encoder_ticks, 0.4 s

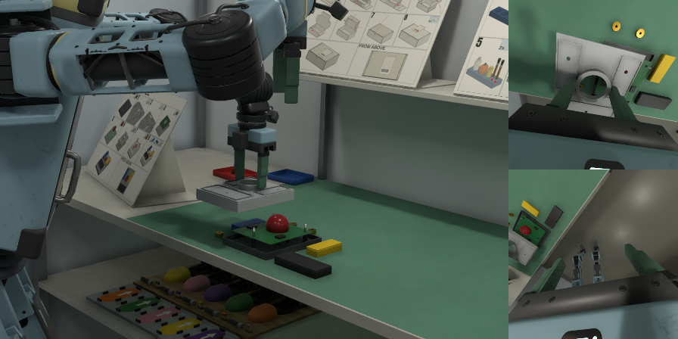R joints 109 35 -67 102 -82 113 -111, 445 -168 1172, 0 0 -100, 0 -100 0, 110. L joints 106 50 -109 106 -96 72 -88, 450 264 910, 0 1 -100, 58 -82 -1, 61. Torso joints 485. Base. Camera 210 -1503 1362, 13 96 -23, 99 -13 2
3284,2445,1280,3209,1118,3336,789,110,3249,2620,803,3256,961,2866,1047,61,485,0,0,2048

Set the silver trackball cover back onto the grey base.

3284,2445,1280,3209,1119,3335,790,110,3221,2472,836,3106,990,2871,1043,52,485,0,0,2048
